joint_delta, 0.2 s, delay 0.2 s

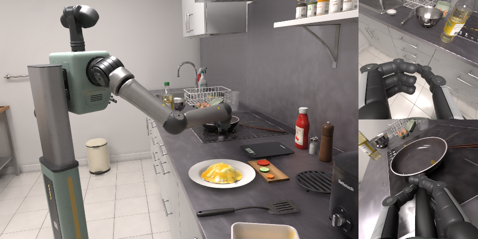R joints 26 47 -16 75 -52 9 141, 687 -322 74, 64 63 -44, 59 -77 -25, 12, tips 0 -8 144, 23 -9 140, 0 22 147, -23 1 145. L joints -23 35 48 125 -65 -23 156, 485 483 155, 84 -6 -54, -7 -100 1, 0, tips 0 0 145, 23 -11 109, 0 -11 108, -23 -11 109. Torso joints 821. Base. Camera -531 -1334 531, 65 72 -25, 74 -68 -5

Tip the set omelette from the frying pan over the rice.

R489493503487515520481488t500517492i500500500m500477491r500479485 L499499501500500501499500t500500500i500500501m500500500r500500501 B500500500
